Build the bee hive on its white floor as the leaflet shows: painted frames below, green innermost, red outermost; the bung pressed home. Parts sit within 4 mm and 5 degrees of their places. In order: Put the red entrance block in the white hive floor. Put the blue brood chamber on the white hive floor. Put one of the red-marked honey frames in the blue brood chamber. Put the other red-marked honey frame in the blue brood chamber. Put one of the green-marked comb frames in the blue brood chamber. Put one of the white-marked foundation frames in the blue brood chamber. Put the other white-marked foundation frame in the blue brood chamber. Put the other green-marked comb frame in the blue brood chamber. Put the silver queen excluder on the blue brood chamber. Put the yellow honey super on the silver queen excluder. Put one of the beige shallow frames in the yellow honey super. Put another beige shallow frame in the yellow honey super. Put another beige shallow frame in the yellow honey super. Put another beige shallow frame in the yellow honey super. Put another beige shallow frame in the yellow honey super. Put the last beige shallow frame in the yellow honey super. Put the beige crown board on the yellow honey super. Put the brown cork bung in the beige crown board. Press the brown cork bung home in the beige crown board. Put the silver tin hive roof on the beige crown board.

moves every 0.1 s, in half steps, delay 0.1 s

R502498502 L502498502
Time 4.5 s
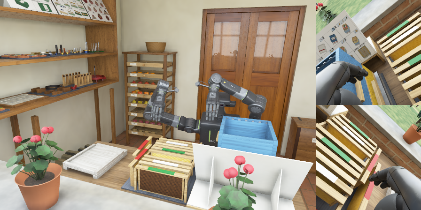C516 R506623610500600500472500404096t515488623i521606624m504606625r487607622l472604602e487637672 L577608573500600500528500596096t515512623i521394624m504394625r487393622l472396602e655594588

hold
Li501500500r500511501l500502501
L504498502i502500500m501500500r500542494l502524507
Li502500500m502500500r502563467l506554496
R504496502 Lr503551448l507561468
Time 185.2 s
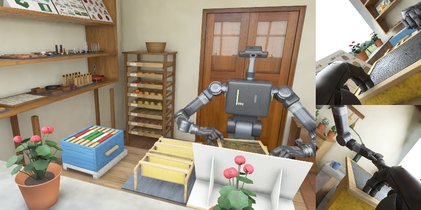C516 R592649567560578481575437477040t515518624i524574625m506573625r490540566l479539559e546639654 L650649509437577497577563503040t514482624i524426625m506427625r490460566l479461559e747636567

R514500498i500501500 L488500503i500499500
R508500501 L492500503
Rm500501500 Li500499500m500500501
Ri500501500 Lm500499501
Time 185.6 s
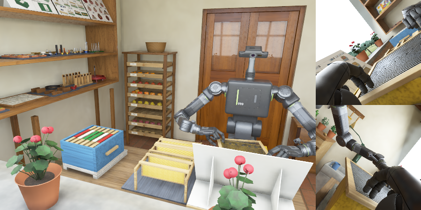C516 R594649567560578481574437477040t515518624i524575625m506572624r490540566l479539559e546639654 L648649509437577497577563504040t514482624i524425625m506428625r490460566l479461559e746636567

R502500502m500502501 Lm500498501
Rm500502501 Lm500498501
Rm500502501 Lm500498500
L500500500m500498500
R502500500m500501500 L498500500
Rm500501500 L498500500
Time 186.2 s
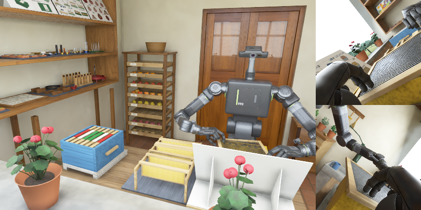C516 R594649567560578481574437477042t515518624i524575625m506575625r490540566l479539559e546639654 L648649509437578497577563504042t514482624i523425625m506425625r490460566l479461559e746636567

hold
hold
R502498504t500503500i500498500 Lt501497500i500503500
Rt500505500i500496500 Lt501495500i500505500
R503498506500502498500i500496500 L500498500500502500500i500501500
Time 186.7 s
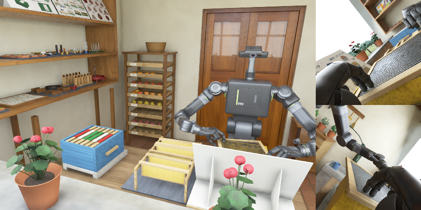C516 R594649567560578481574437477039t515521624i524574625m506575625r490540566l479539559e546639654 L647649509437577497577563504039t515480624i524426626m506424625r490460566l479461559e746636567

R503496506t500504500i500501500 Lt500496500i500499500
Rt500504500i500501500 L502498500500502498500t500496500
R502498504 L502498502
Rt500504500 Lt500497500
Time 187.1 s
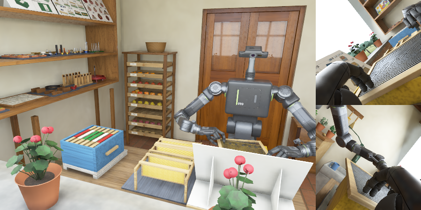C516 R595649568560577481574437476034t515525624i524574625m506575625r490540566l479539559e546639655 L648649509437578498578563503035t515475624i524425626m506424625r490460566l479461559e745636566

Rt500504500 Lt500497500
Lt500497500
Rt500503500 Lt500497500
Rt499503500 Lt500497500
Lt499497500
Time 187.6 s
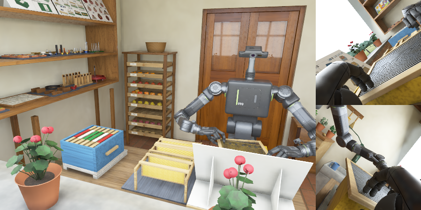C516 R595649568560577481574437476029t515531624i524574625m506575625r490540566l479539559e546639655 L648649509437578498578563503030t516470624i524425626m506424625r490460566l479461559e745636566

Rt500503500 Lt499497500
R502494502t500503500 L500494502
R502482502t500503500 L500482502t500498500
R500466500t500503500 L500466502t500497500
R500452500t500501500i500499500m500499500 L502452502
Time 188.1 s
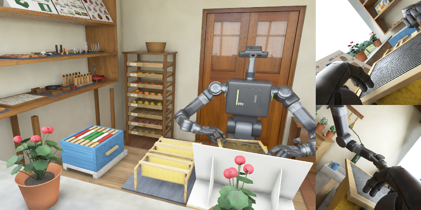C516 R595646568560577481574437476026t515533625i524574625m506575625r490540566l479539559e546639655 L648647509438578498578562503028t515468625i524425626m506424625r490460566l479461559e746635566

R500444502t501505498i500497500m500496499r500500498l500500499 L502444502t501498499i500503499m500502499
R502450504t501510496i499495499m500494498r500500497l500500497e483478496 L502448502t501494498i500505499m500504499r500500498l500500499
R502460504t501513495i499494499m500494498e487482495 L500460502t502489496i499507499m500506498r500500497l500500497
R500476502t501511496r500500497l501500498 L500476502t501488496m500506499
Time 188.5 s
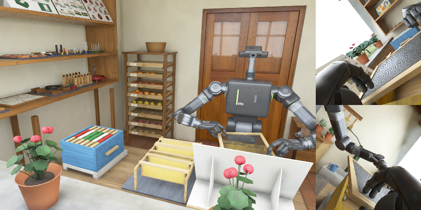C516 R595637568560577480574437476018t516537623i523570625m506572624r490540564l479540557e543635653 L648638509438578498578562503021t515465623i523430625m506428624r491460564l479461558e747632564

Rm500495499r500500497l501501498 Li500504499r500500497l501500497
Rt500508498l501501498 Lt501490497i500504499r500500497
Rr500500497l500500498 Ll501499498
Rt500509497l500500498 L500498504t502490497m500504499r500500497l500500498
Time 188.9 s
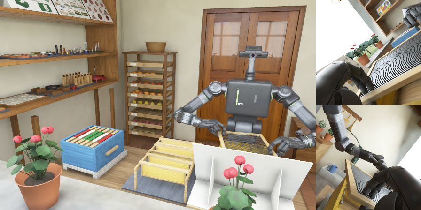C516 R595636568561577481573436476018t516537623i523569625m507571624r490540561l479540554e543635653 L648637509437578498578563503018t515464623i523432624m506430624r491460561l479460555e747631564

R504498498t500510497i500497500r500501497l500500498 L504496502t502490497l500500498
R507496489 L509496495500498500500i500504500r499499497l500500498
R513494472502496502500r500501498l500501498 L520492484500496500500l500499498
R521490453502492502500 L535490472500492498500t502489497
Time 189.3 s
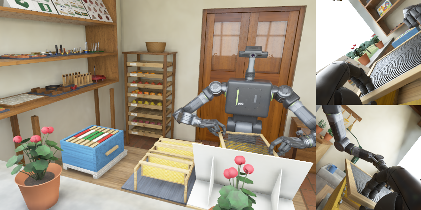C516 R595636566561577481573436477018t516536624i523569625m507570624r490541558l479541552e544635650 L649636508437578497578563504017t515464623i523432625m506431624r490459558l479460552e747631564

R531488434500488500500t500511496r500501498 L550484460500490498500t502489496r500499499l500499499
R537484419500486500500 L559482451500486498500l500499499
R541484413500486500500 L565480447500486498500e524474495
R540482409500486500500t499511496r499501499 L566480446502486498500r500499499
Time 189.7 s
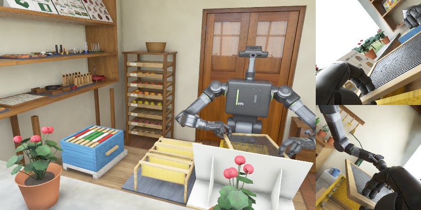C516 R602634552563576487575436483018t516536624i523568625m507570624r490542556l478541551e549635632 L660634498438578492577563510017t514464623i523432625m506432624r490459557l478459551e751628564

R539484415500486500500 L563480451502486496500
R534484424500488502500 L555480456500486496500
R530486440500490502500 L544484465500490498500
R520490460500494502500 L530488477500494498500
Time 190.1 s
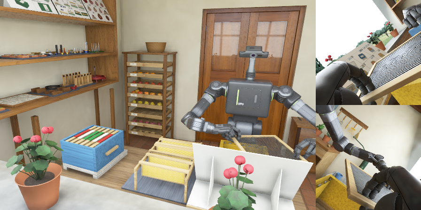C516 R608631537564576493575435489018t516536623i523568625m507570624r490543556l478541551e558630614 L671631489440579487577562517017t514464623i523433625m506432624r490458556l478458551e754624563

R511494477 L517492488500496498500
R505496491498498502500
hold
L498496504
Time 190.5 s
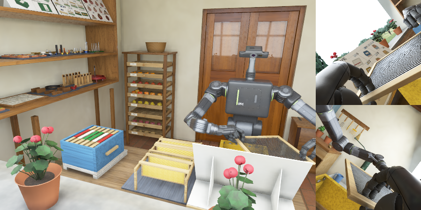C516 R610631534565576494575435490018t516536623i523568625m507570624r490543556l478541551e560629610 L673630487440579486577562519017t514464623i523433625m506431624r490458556l478458551e754624563

Lt503488496m500501500r499499500
hold
B500498500
B501493499
B503487497
B504482496
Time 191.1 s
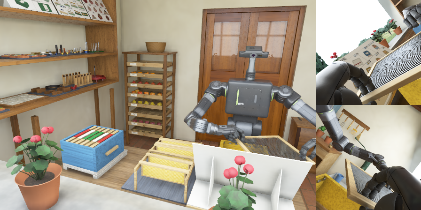C516 R609631534564576493576435490018t516536623i523569625m507570624r490543556l478541551e557629611 L672630487440579486576562519017t514464623i524432625m506431624r489457556l478458551e751624563

B504476495
B505471495
B506466494
B507461493
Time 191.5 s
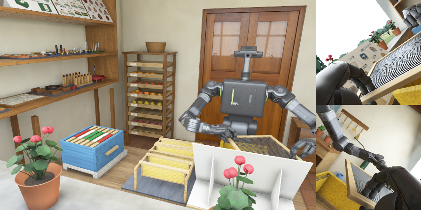C516 R596631537564576493575435489018t516536623i523569625m507570624r490543556l478541551e545629614 L659630489440579487577562517017t514464623i524432625m506431624r489457556l478458551e738624563

R500498502 B508457492
B509453491
B509448490
Rt498510496i501497499m499496499r500501500 Lt504489496 B510445489
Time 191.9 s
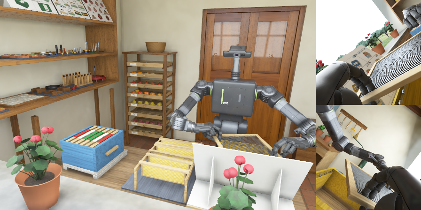C516 R575631541564576491575435487018t516536623i523569625m507570624r490543556l478541551e525629621 L636630492439579489577562515017t514464623i524432625m506431624r489457556l478458551e717624565

B510441489
B511437488
B511435488
B512433487
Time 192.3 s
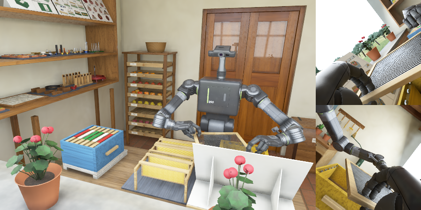C516 R546631549564576489575435485018t515536623i524568624m506569624r490543556l478541551e498629630 L606630498439579491578562513017t515464623i524432625m506431624r489457556l478458551e688624568

B513430487
B513427487
B513426486
B513426486
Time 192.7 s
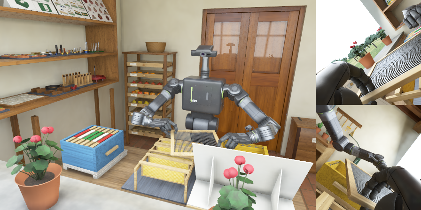C516 R513631559563576486574435482018t515536623i524568624m506569624r490543556l478541551e468629642 L571630505439579493578561510017t515464623i524432625m506431624r489457556l478458551e656624572

Rt500511497i499498500m500497500 B513425486
B513425486
B513424485
B513426486
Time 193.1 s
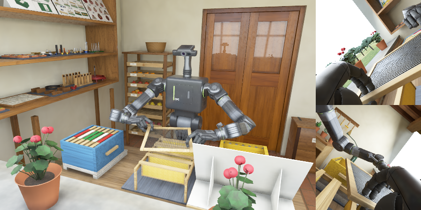C516 R479631571563576484573435479018t515536624i524568625m506569624r490543556l478541551e437629656 L534630515439579495579562507017t515464623i524432625m506431624r489457556l478458551e622624578

Li499504499 B513425486
B513428487
B513428486
B512431487
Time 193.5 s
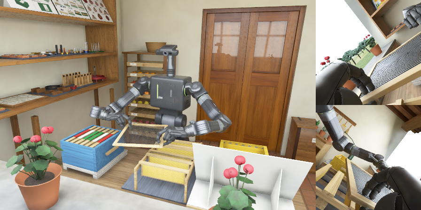C516 R445631584562576481572435476018t515536624i524568625m506569624r490543556l478541551e407629670 L498630526439579498579561503016t515464623i523432625m506431624r489457556l478458551e588624586

B511433487
B511436488
B511440489
B511443490
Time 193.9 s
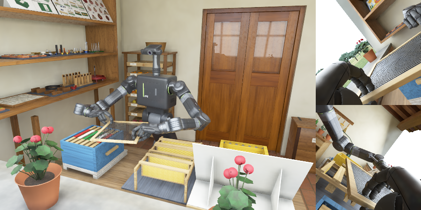C516 R415631597561576479571435473018t515536624i524568625m506569624r490543556l478541551e381629684 L466630537439579500579561500016t515464623i523432625m506431624r489457556l478458551e559624593

B510447490
B509451490
B508455491
B507460493
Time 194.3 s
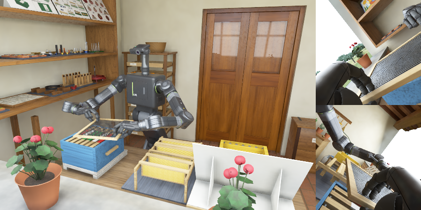C516 R392631608561576477570435471018t515536624i524568625m506569624r490543556l478541551e362629696 L441630546439579502579561498016t515464623i523432625m506431624r489457556l478458551e537624600

B506465494
B505470494
B505475495
B504479496
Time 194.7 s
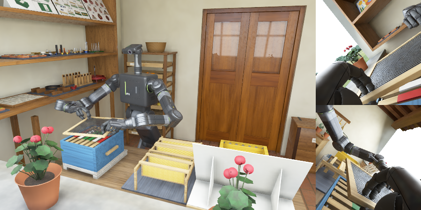C516 R377631616560576476570435470018t515536624i524568625m506569624r490543556l478541551e349629703 L425630553439579503579561497016t515464623i523432625m506431624r489457556l478458551e523624604

B503485497
B502490498
hold
hold
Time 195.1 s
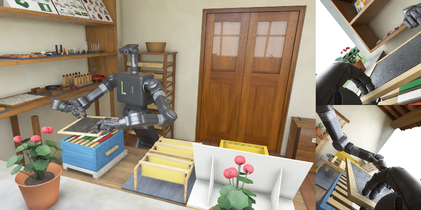C516 R371631619560576476570435469018t515536624i524568625m506569624r490543556l478541551e345629706 L419630556439579504579561496016t515464623i523432625m506431624r489457556l478458551e518624606

hold
R508506499 L506506501
R508516499 L506516501498500500500
R510528499500500504500 L508530501
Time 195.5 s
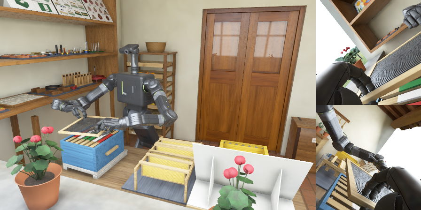C516 R372632618560576476570435469018t515536624i524568625m506569624r490543556l478541551e346629706 L420631555438579504579562496016t515464623i523432625m506431624r489457556l478458551e519624606

R514534496 L512536501498498502500
R516538496499498506500 L516542500
R516538496 L516540500498498502500
R512532499 L512534501498500502500
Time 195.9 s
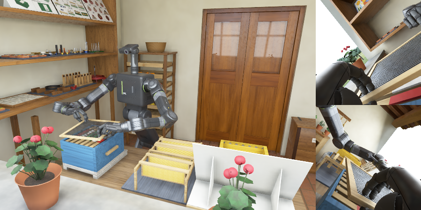C516 R374638617559577475571437470018t515536624i524568625m506569624r490543556l478541551e348632706 L423639555437578502578563496017t515464623i523432625m506431624r489457556l478458551e520628609

R506530501 L506530503
R502526502 L500526504
R500522502 L498522504
R500518502 L498516504
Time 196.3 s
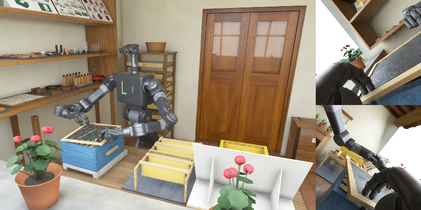C516 R375644617558577475572437470018t515536624i524568625m506570624r490543556l478541551e349634706 L424645554436577502577564496016t515463623i523432625m506431624r489457556l478458551e519631610

R502514502 L500512504
Lm499500501
L498502504
hold
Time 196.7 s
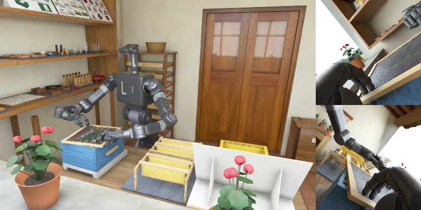C516 R375646617558577475571437471018t515536624i523568625m506570624r490543556l478541551e350634706 L424647554436577502577564496017t515463623i523432625m506431624r489457556l478458551e519631611

hold
R500502502t500506499i500499500m500498500 Lt501495499i500503499m500501500
Rt500499500i500499500m500499500 Lt500501500i500501500m500501500
Ri500501500m500501500 Li500499500m500499500
Rt500498500i500502500m500502500 Lt500501500i500498500m500498500
Rt500498500i500503500m500503500 Lt500502500i500497500m500497500
Rt500497500i500503500m500503500 Lt500503500i500497500m500497500
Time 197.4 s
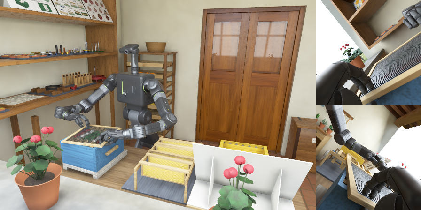C516 R376647617558578475572437471022t515534624i524570625m506571624r490543556l478541551e350634705 L424647555436577502577564496020t515465623i523430625m506429625r489457556l478458551e518631611

Rt500487500i500509500m500509501r500498503l500500502 Lt500513500i500491500m500491500r500501502l500500502
Rt500487500i500510500m500509501r500499503l500499503 Lt500514501i500490500m501491500r500502506l500501503
Rt500489500m500505501r500498506l501498506 Lt500512501m501496500r500501505l501502506
Ri500501500m500500501r500500504 Li501500501m500501501l501502505
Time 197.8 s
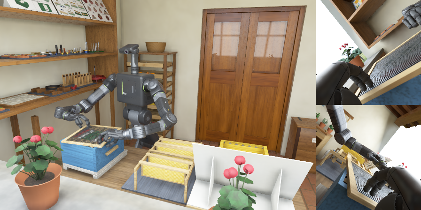C516 R376647617558578476572437470043t515522624i524580625m506580625r490542559l478541553e350634705 L424647555436577502577564496042t515477624i523421625m506420625r490459560l478459553e519631611

Ri500496500m500497500r500500503l500500503 Li501504500m500504500r500500502l500500503
Ri500494500m500496500r500500502l500500502 Li500505500m500504500r500500502l500500502
Rm500496500r500500502l500500502 Li500503500l500500502
R498496502r500500502 L500496502r500500502
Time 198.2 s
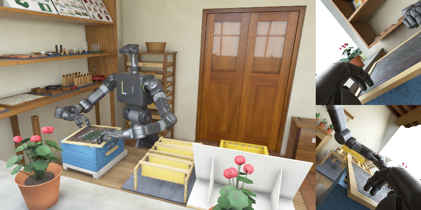C516 R376647617558578476572437470043t515519624i524576625m506577625r490541563l478540558e350634706 L424647555437577502577564496042t515481624i524424625m506424625r490459563l478460558e519631611

R494494503r500500502 L500494500t500501500
R488490503500502502500r500499501 L500488498502502498500
R486484504r500499501 L500482498r500501501
R488478501r500499501 L498476500502502498500
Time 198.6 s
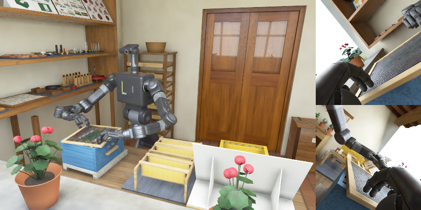C516 R374646617557578475572438470041t515519624i524575625m506575625r490541565l478539559e349633706 L424646554437578503577563496042t514482624i524425625m506424625r490459565l478461559e518630610

R494474501 L498476504
R500476502 L498476504500500498500r500500501
R502484504 L500484502
L500490502
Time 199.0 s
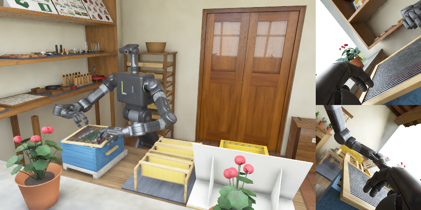C516 R373642617557579475572438469041t515519624i524575625m506575625r490540566l478539559e348632705 L424642554438578504578562496042t514482624i524425625m506424625r490460566l478461559e518629609

hold
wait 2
R498496504
R497496506 L497496506
L497494506
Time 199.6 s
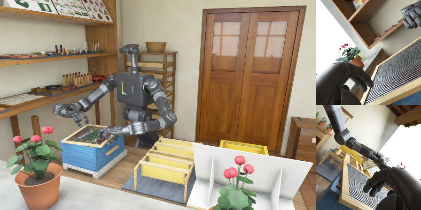C516 R373642617557578475572438470041t515519624i524575625m506575625r490540566l478539559e348632705 L424642554438578504578562496042t514482624i524425625m506424625r490460566l478461559e518629609

hold
hold
hold
R504498502 L498498502
R508496501500502498500 L496496500500502502500
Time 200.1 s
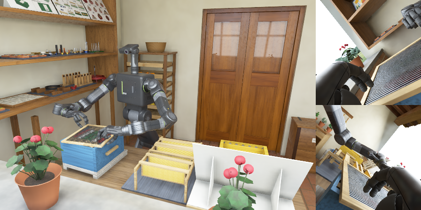C516 R373642617557578475572438470041t515519624i524575625m506575625r490540566l478539559e348632705 L423641554438578504578562496042t514482624i524425625m506424625r490460566l478461559e518629609

R514496502 L492496499
R519496504500504498500 L490494497500504502500
R521496506500508498500 L485496494500508500500
R521496512500514498500 L481496492500512500500
